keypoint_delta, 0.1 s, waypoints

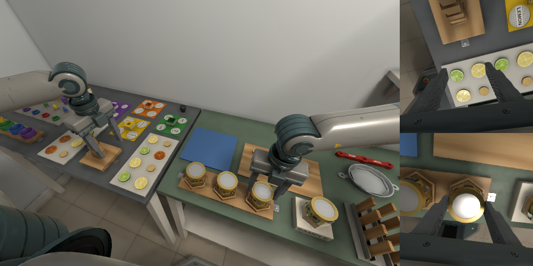R 202 503 236, 0 100 0, 93 0 -37, 68. L -326 454 383, 0 100 0, 44 0 90, 74. Base. Head 20 45. Camera 584, 0 71 70, 100 0 0

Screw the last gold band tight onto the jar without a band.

R500500500527500525472499475 L501500500500499499498499500 B500500500 E497499
